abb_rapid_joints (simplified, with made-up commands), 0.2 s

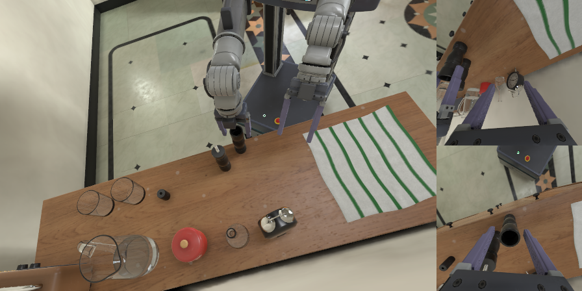R joints -23 132 136 0 -90 2, 663 94 119, 0 0 -100, -37 93 0, 64. L joints 9 3 17 0 -48 0, 624 259 182, 67 10 -74, -15 99 0, 64. Torso joints 668. Camera 909 320 723, -27 -37 -89, -52 83 -20
T_ROB_R: MoveAbsJ [-23.4,131.7,136.5,-0.2,-90.2,1.8], v10, fine, tool0;
T_ROB_R: g_MoveTo 64.0;
T_ROB_L: MoveAbsJ [8.7,3.1,17.0,0.0,-47.5,-0.1], v10, fine, tool0;
T_ROB_L: g_MoveTo 64.0;
Set_torso [668.3];

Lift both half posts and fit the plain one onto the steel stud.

T_ROB_L: MoveAbsJ [8.7,2.2,16.1,0.0,-47.0,-0.1], v80, fine, tool0;
Set_torso [654.1];
